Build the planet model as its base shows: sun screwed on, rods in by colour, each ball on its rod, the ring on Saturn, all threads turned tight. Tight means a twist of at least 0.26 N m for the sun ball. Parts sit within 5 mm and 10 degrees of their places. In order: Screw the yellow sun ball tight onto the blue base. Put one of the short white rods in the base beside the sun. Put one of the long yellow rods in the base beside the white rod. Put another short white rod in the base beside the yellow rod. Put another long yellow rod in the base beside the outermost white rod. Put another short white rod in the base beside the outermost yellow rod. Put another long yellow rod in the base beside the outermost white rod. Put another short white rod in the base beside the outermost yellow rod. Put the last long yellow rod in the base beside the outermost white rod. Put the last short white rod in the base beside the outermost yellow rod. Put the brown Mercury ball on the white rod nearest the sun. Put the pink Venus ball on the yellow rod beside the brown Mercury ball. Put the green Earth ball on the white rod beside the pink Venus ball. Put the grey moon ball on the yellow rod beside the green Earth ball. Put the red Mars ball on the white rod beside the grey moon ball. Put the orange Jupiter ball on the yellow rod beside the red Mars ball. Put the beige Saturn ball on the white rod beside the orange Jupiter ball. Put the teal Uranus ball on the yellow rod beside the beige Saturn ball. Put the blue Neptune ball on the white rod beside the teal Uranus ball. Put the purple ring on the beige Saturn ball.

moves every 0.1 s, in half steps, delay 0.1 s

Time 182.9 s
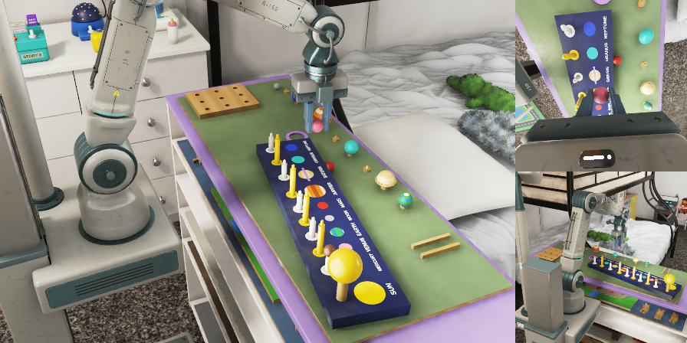C534 R528647514500600500598500522027e447558497

R495482391
R496484388
R494486389
R494486389
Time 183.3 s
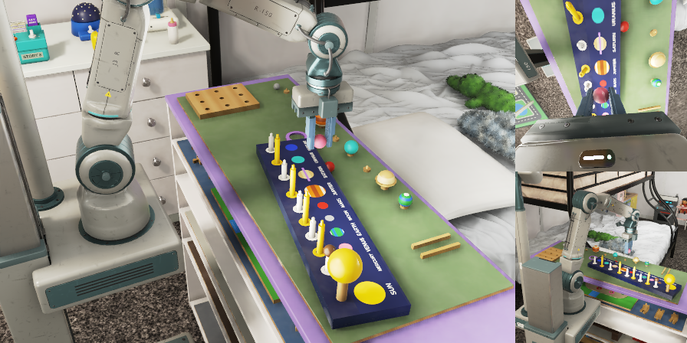C534 R526644491500600500598500522027e443557491

R496490388
R496496388
R495506391
R494516396
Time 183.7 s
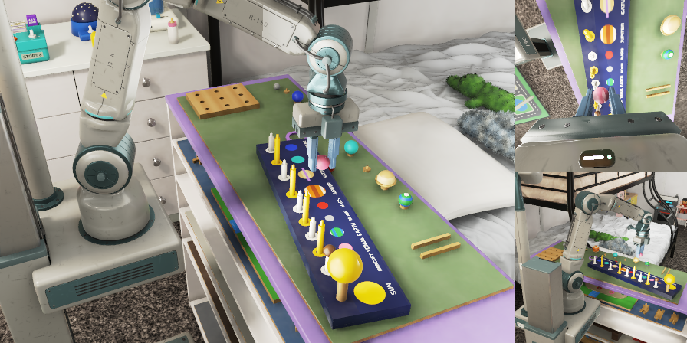C534 R525642468500600500598500522027e444557487

R495532417
R497544442
R498544472
R499532491
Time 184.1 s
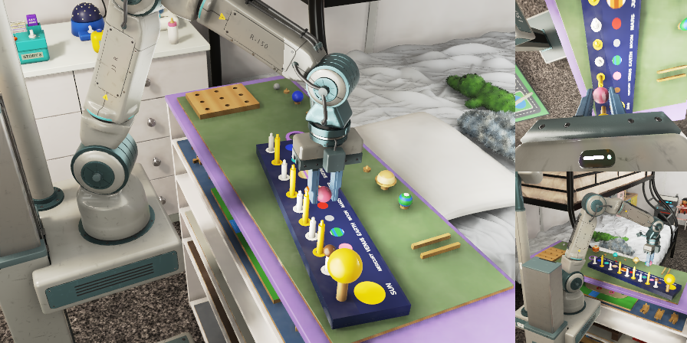C534 R524648447500600500598500522027e450559483

R500516500
hold
hold
hold
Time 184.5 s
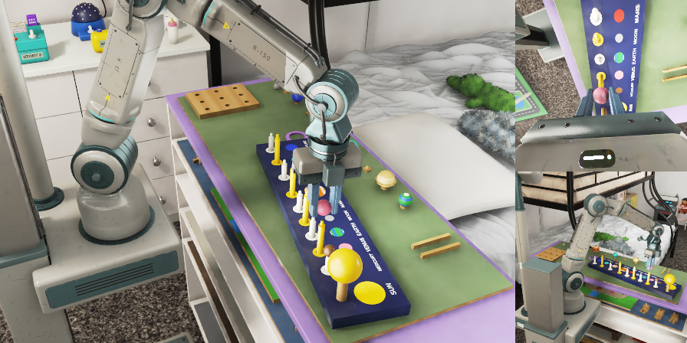C534 R524652446500600500598500522027e452559482

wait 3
R498508501
R498514501
R498520501
R500522500
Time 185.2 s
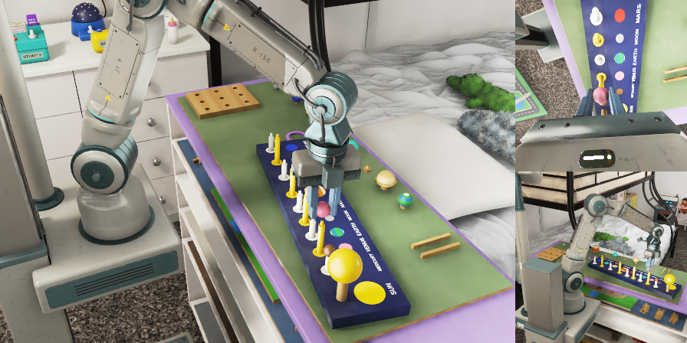C534 R524653446500600500598500522027e452559482

R500520500
R500516500
hold
hold
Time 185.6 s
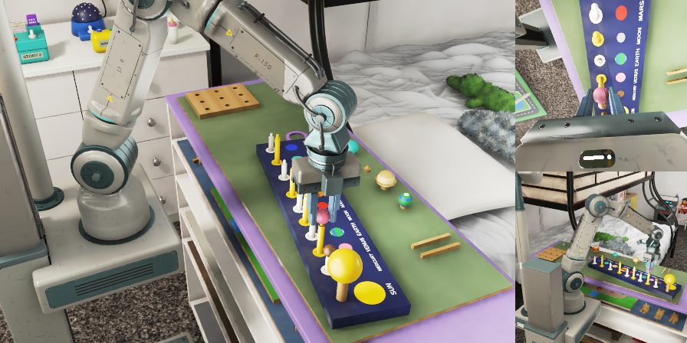C534 R524657446500600500598500522027e453560482

hold
R500512500
R500522500
R499528503
R499526503
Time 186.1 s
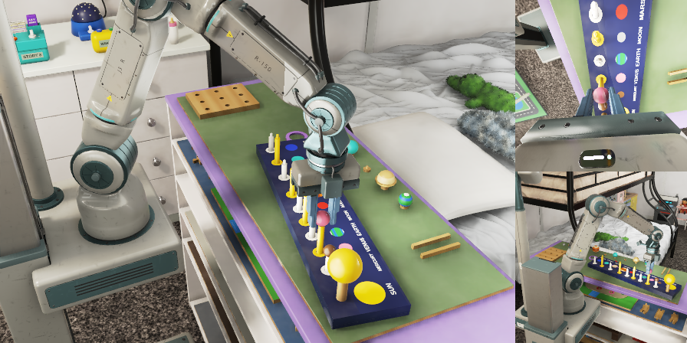C534 R524659446500600500598500522027e454560482

R498522501
hold
hold
R501512502
R501502502
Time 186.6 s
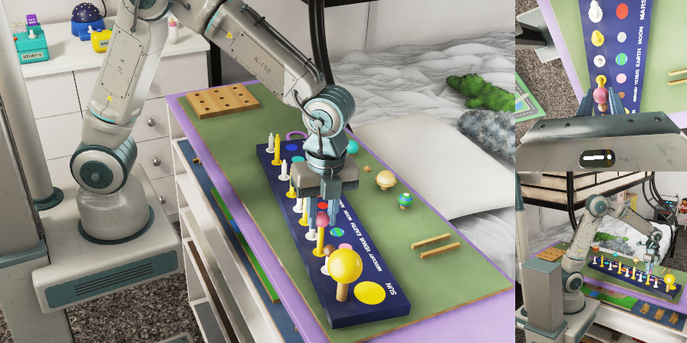C534 R524659446501600500598499522027e454560482

R500500500
R498500501502500499518
hold
R500500500
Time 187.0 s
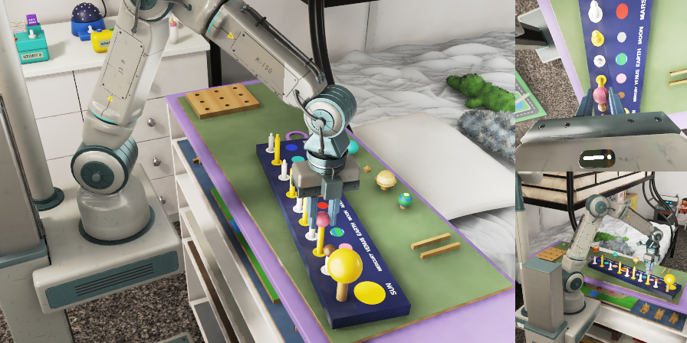C534 R524659447500600500598500522039e454560482

hold
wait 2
R500490500
R503478501
R509458506
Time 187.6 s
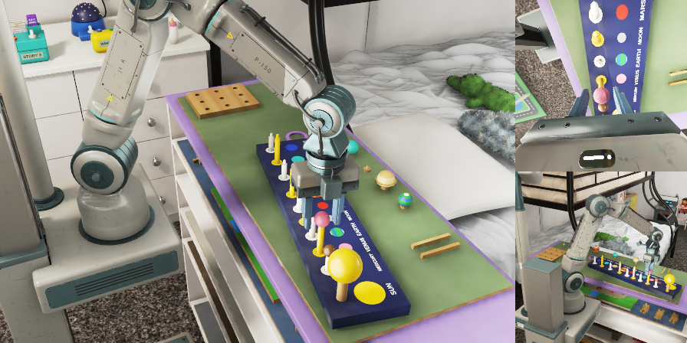C534 R524658447500600500598500522045e454560482

R517444515
R538444532
R556456549
R572478562
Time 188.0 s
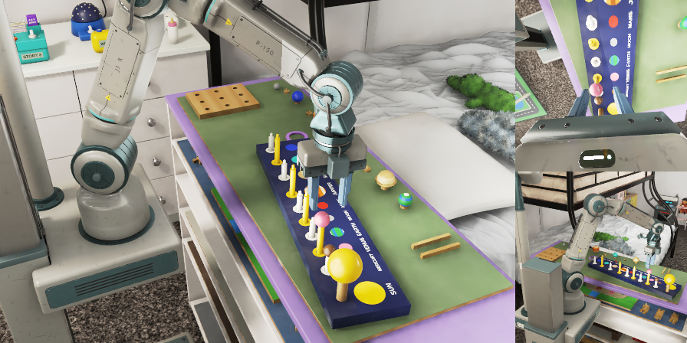C534 R528648450501600500598499522045e452560483

R580496567
R581510569
R581518569
R580524567500500500500
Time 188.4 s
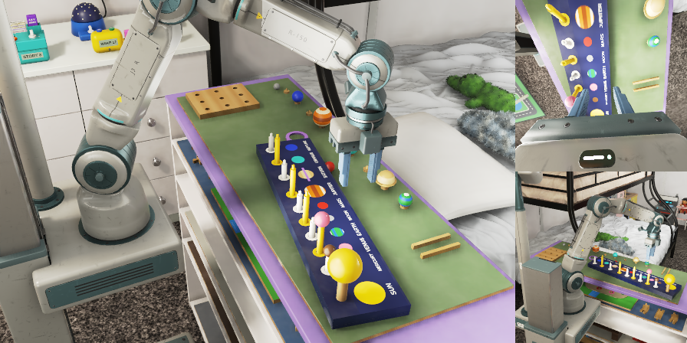C534 R544646463500600500598500522045e462564487

R579528565
R577534566
R576538565
R573546560
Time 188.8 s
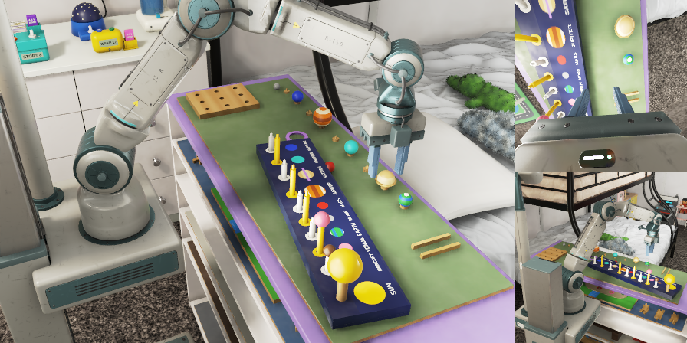C534 R560651477500600500598500522045e476573492

R567556554
R549562542
R530562528
R512546511
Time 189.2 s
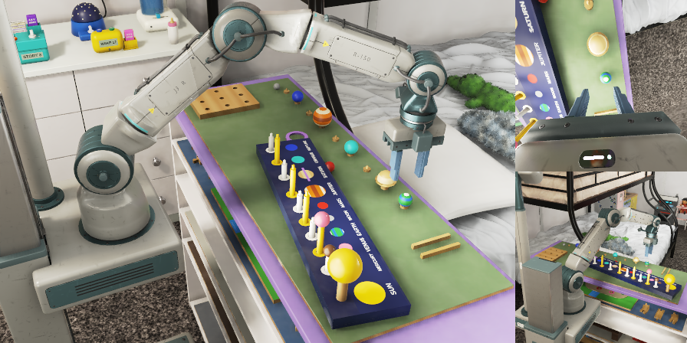C534 R574663488500600500598500522045e488586496

R505530504
R500514500
hold
hold
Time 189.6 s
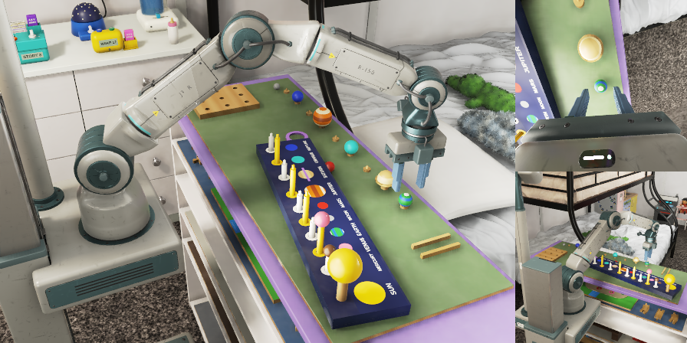C534 R576670490500600500598500522045e491589497

hold
hold
R499510498e503502491
R499522498e506506491
R501538497e509510496
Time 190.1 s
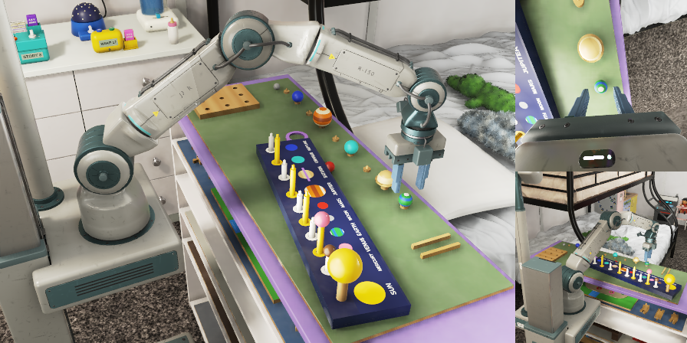C534 R575670490500600500598500522045e491589496

R500546500
R500542500
R499530498
hold
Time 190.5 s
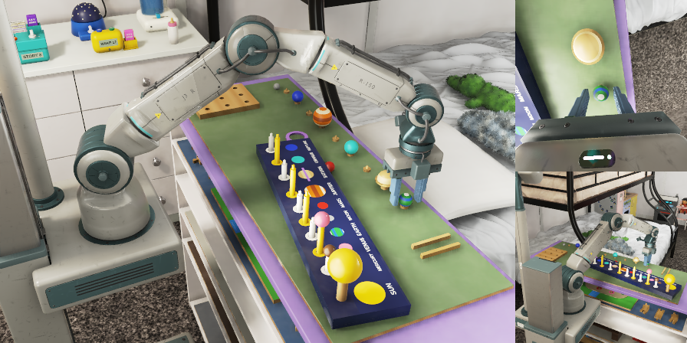C534 R575680490500600500598500522045e493591496

R500504500
hold
R500500500500500500460
R500498500500500500460
